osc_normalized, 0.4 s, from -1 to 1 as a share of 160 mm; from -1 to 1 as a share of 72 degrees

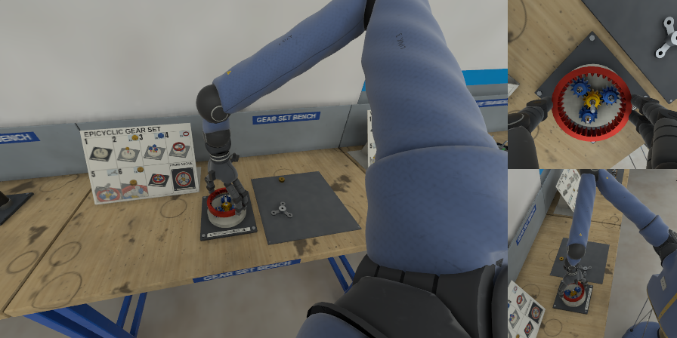R 599 -232 79, 0 -1 -100, -94 -34 0, 128, tips 0 -77 176, 15 72 178, -15 73 178. Head -33 37. Camera 129 -53 588, 67 -43 -60, -54 -84 0

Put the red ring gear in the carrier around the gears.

[-0.008, -0.006, -0.039, 0.000, 0.000, 0.000, -0.48, 0.000, 0.000, 0.000, 0.000, 0.000, 0.000, 0.000, 0.000, 0.000, 0.000, 0.000]
